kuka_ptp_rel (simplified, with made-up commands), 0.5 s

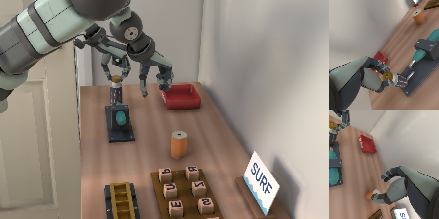R joints 145 46 48 130 54 6 -21, 455 -188 993, 0 0 -100, 98 18 0, 45, tips 13 10 104, 20 68 105, 5 68 105, -9 34 55. L joints 151 -9 11 122 -10 9 -10, 475 63 936, 0 0 -100, -90 45 0, 20, tips 12 -23 104, 21 -55 105, 4 -58 105, -8 -36 47. Torso joints 688. Base. Camera -70 -1038 1415, 50 75 -43, 84 -54 3

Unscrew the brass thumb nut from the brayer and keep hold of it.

R: PTP_REL {A1 0.21, A2 0.15, A3 0.03, A4 0.18, A5 0.11, A6 -0.07, A7 0.05}
R: GRIP(44.9)
L: PTP_REL {A1 0.67, A2 -0.30, A3 2.66, A4 0.66, A5 4.81, A6 0.64, A7 5.69}
L: GRIP(6.0)
L: SET_thumb({thumb_x -1.1, thumb_y 10.8, thumb_z 8.7})
L: SET_index({index_x 0.3, index_y -4.0, index_z 1.9})
L: SET_middle({middle_x 0.6, middle_y -5.7, middle_z 3.4})
